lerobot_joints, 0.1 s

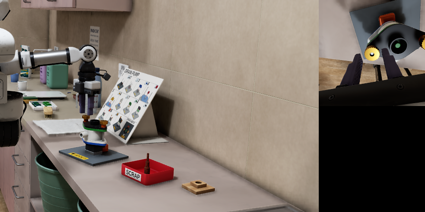R joints -91 111 76 102 66 98 -32, 621 266 1079, 1 0 -100, 28 -96 0, 38. Torso joints 614. Base. Camera -60 -1390 1434, 51 84 -18, 86 -51 6
{"j1.pos": -90.7, "j2.pos": 111.4, "j3.pos": 75.6, "j4.pos": 102.1, "j5.pos": 65.9, "j6.pos": 98.0, "j7.pos": -32.1, "grip.pos": 34, "t1.pos": 613.9, "forward.pos": 0.0, "left.pos": 0.0, "turn_left.pos": 0.0}

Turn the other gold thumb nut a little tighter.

{"j1.pos": -90.9, "j2.pos": 110.6, "j3.pos": 76.5, "j4.pos": 103.2, "j5.pos": 66.8, "j6.pos": 97.0, "j7.pos": -32.4, "grip.pos": 34, "t1.pos": 613.9, "forward.pos": 0.0, "left.pos": 0.0, "turn_left.pos": 0.0}
